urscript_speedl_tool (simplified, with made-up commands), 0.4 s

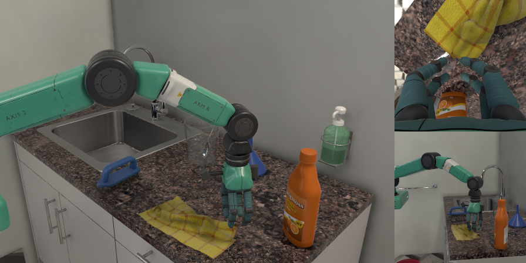R 98 568 797, 0 100 -2, -18 2 98, 23, tips 18 -31 147, 18 8 147, -18 8 147, -18 -31 146. Camera 636, 0 39 92, 100 -1 0

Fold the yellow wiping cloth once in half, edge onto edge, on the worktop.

speedl(in_tool([0.036, 0.006, 0.008, -0.05, -0.02, 0.35]), a=5)
rq_move(207)
set_thumb([0.000, 0.000, 0.000])
set_index([0.000, 0.000, 0.000])
set_middle([0.000, 0.000, 0.000])
set_ring([0.000, 0.000, 0.000])
